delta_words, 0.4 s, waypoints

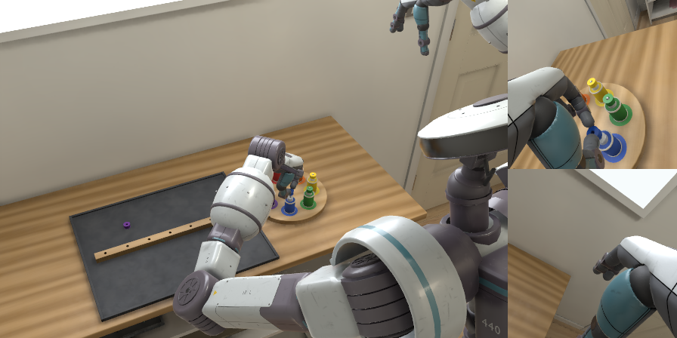R 439 741 1453, 0 100 0, -37 0 93, 119, tips 21 -14 152, 30 130 154, 6 130 155. L 117 1173 1293, 1 100 -1, -46 0 -89, 4, tips 24 -40 133, 27 -73 136, 9 -54 81. Camera 1272, 0 64 77, 100 -1 0

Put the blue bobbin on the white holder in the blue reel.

R right 0t500500500 L right 1 down 9 away 1 close 4t501496499i500503499m500500500
